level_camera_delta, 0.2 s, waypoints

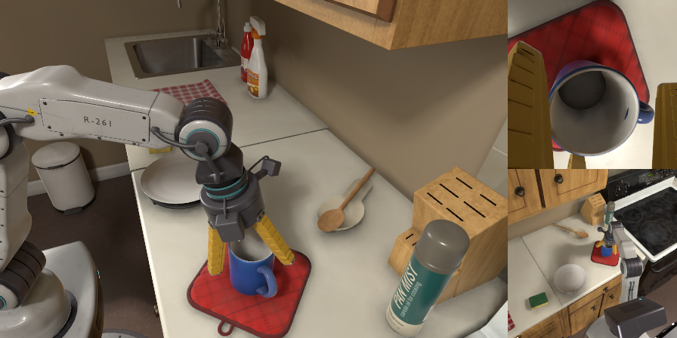R 2 450 368, 25 97 0, 83 -21 -52, 101. Camera 536, 1 60 80, 100 -1 0

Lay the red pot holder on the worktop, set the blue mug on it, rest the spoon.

R497475500500500500499
